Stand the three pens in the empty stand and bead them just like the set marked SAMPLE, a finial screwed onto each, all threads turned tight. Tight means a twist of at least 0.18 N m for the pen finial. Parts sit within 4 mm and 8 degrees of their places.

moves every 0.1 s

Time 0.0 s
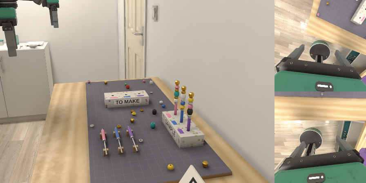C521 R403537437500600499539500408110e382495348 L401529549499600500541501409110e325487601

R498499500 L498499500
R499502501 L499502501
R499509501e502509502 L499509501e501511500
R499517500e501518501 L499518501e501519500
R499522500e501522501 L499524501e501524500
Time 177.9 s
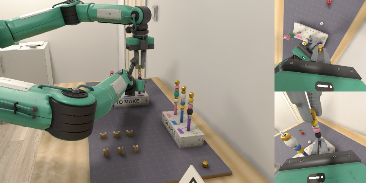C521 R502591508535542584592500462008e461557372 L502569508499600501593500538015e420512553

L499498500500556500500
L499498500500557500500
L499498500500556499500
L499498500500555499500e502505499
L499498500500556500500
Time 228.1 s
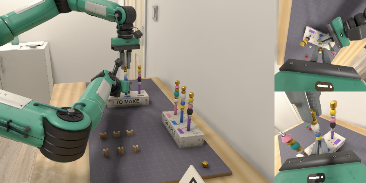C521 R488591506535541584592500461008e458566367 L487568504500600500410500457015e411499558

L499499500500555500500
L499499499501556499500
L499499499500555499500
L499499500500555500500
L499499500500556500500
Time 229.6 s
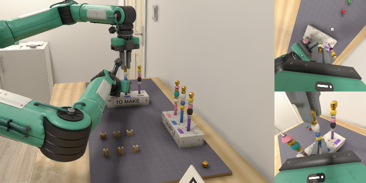C521 R487591506535541584592500461008e458566367 L487568504500600501591500541015e413513563

R500500499 L499499499500556500500
L499498499500556500500
L499498500500555500500
L499498500500556500500
L498498500500555500500e502504499
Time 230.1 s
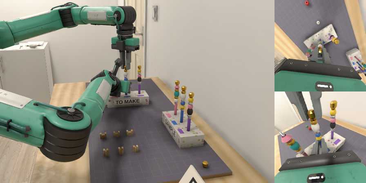C521 R488591506535541584592500461008e458566367 L487568504500600501587500450015e414517563

L498498500500555500500
L498498500500556500500
L499498500500556500500
L499498499501555500500
L499498499501555500500e503502497
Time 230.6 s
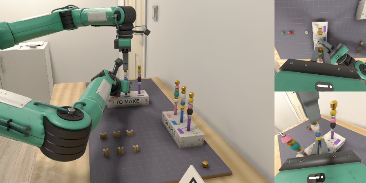C521 R488591506535541584592500462008e458566367 L487568504500600500492500400015e414520563

L499498499500552500500
L499498500500533500500
hold
L498498500500502500500
hold
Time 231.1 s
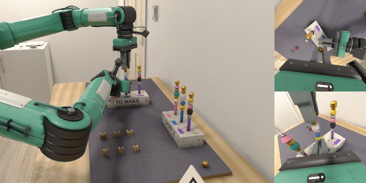C521 R488591506535541584592500462008e458566367 L487568504500600500445500417015e415520564

hold
L499498499500492500510
L499498499500481500508
L499499499500466500500
L499500499500453501500
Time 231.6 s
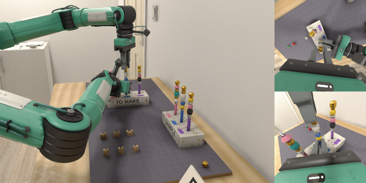C521 R488591505535541584592501461008e458567367 L486568504500600501470501405023e414520563

L499500499500447500500
L499499500500446500500e500494498
L499498500500446500500
L499499500500446500500
L499500499500446500500
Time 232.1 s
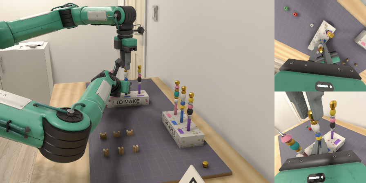C521 R488591505535541584592501461008e458567367 L486568504500600501564501423023e414517563

L499499499500446500500
L499499499500445500500e500494498
L499499499500445499500
L499499499500445499500
L499499500500446500500
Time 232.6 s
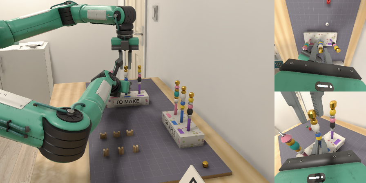C521 R488591505535541584592501461008e458566367 L486568504500600501599500514023e414514563

L499498500500446500500e500493497
L499499499500446500500
L499499499500445500500
L499499499500446500500
L500499499500445500500e500492496
